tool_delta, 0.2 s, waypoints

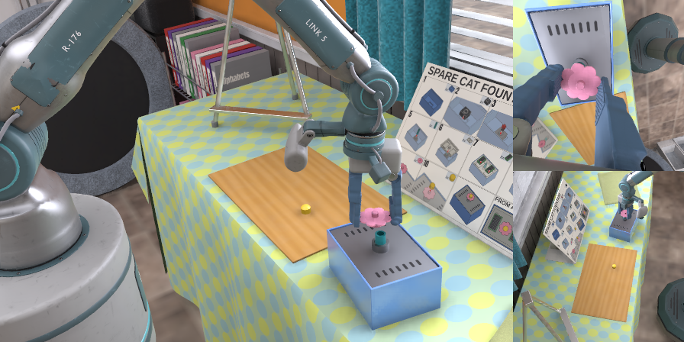R 112 571 812, -9 100 0, -99 -9 10, 53. Camera 726, -6 49 87, 99 13 0

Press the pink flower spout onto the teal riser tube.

R507491511501501499490
